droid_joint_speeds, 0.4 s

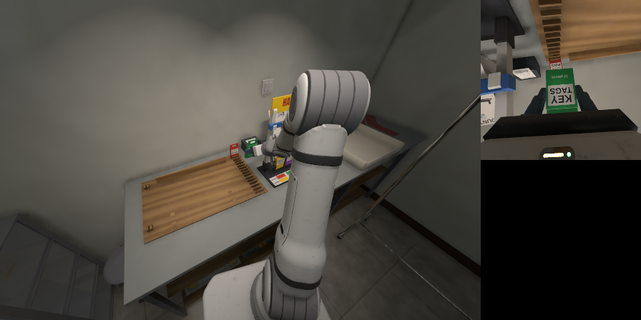R joints 22 19 123 103 35 -127, 623 -89 211, 76 30 -57, -29 95 11, 57. Torso joints 526. Base. Head -14 41. Camera 5 130 715, 73 -18 -66, -24 -97 0

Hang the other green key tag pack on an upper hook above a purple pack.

[0.53, -0.25, 0.12, -0.64, 0.24, 0.23, 0.51, 0.000, 0.000, 0.000, 0.000, 0.00, 0.00]
